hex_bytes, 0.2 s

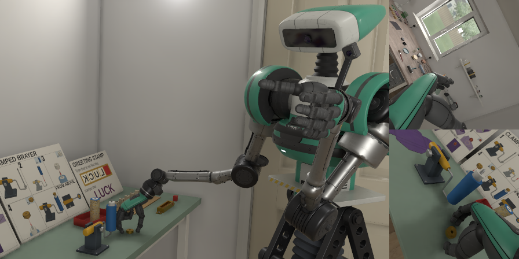R -204 642 1704, -1 100 -1, -98 -1 -21, 42, tips 15 18 124, 24 75 125, 6 76 125, -10 40 66, -21 39 60. L 139 49 738, -91 -15 -38, -36 -14 92, 96, tips 15 12 123, 21 -106 124, 4 -106 125, -13 -107 122, -28 -104 102. Base. Camera 658, 1 15 99, 100 -5 0

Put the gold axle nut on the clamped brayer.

8008008008008008008F87FF80E8008007F3800800800800800800800800800800800800800800800800000800800800800800800800800800800800800800800800800800800
